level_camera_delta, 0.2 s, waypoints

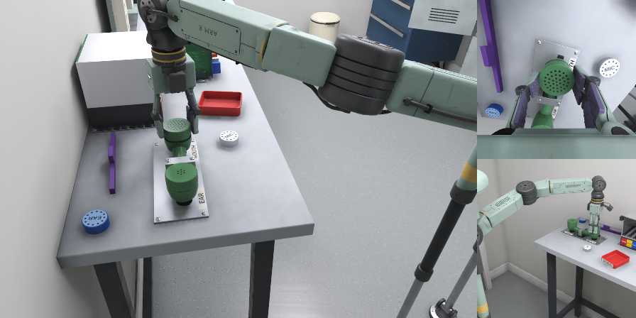R -130 437 701, 0 100 0, 91 0 41, 57. Base. Camera 514, 0 60 80, 100 0 0

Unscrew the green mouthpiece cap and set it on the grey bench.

R500497500500445500491 B500500500
